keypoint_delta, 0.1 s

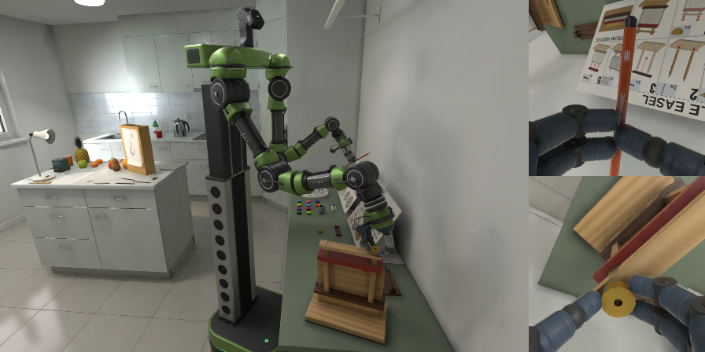R 318 493 761, 9 97 21, -48 -14 87, 21, tips 0 -20 145, 12 18 146, -12 19 147. L 452 424 1455, 30 69 -66, 51 47 72, 0, tips 0 7 128, 12 -7 130, -12 -7 130. Base. Camera 1618, -1 32 95, 100 3 0

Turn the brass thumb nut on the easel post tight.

R499500500480498513521500488t500514494i500490496m500487495 L500500500t500492498i500518482m500518482 B500500500
